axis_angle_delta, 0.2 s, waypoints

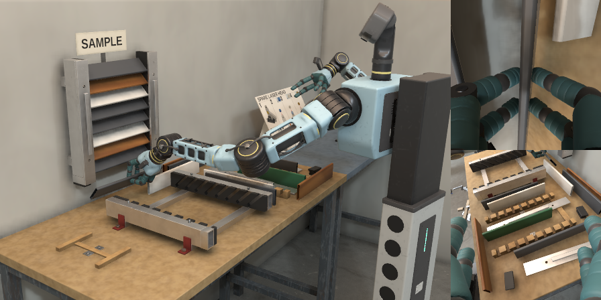R 468 -149 322, 5 88 -48, 98 -13 -13, 112, tips 19 -66 131, 19 66 131, -19 66 131, -19 -66 131. L 635 572 81, 72 17 -67, -65 -15 -74, 4, tips 19 11 129, 19 -10 128, -19 -11 129, -19 9 129. Base. Camera -804 1476 694, 70 -65 -29, -68 -74 1

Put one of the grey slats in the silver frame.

right position: 0.0 -0.1 0.0; rotation: 0.40 -0.86 -0.32 0.1
left position: -1.0 -0.3 4.7; rotation: -0.40 0.17 -0.90 0.1; gripper: 0.0; thumb: 0.0 -1.5 -0.8; index: 0.0 2.2 -1.2; middle: 0.0 2.3 -1.3; ring: 0.0 -2.5 -1.7
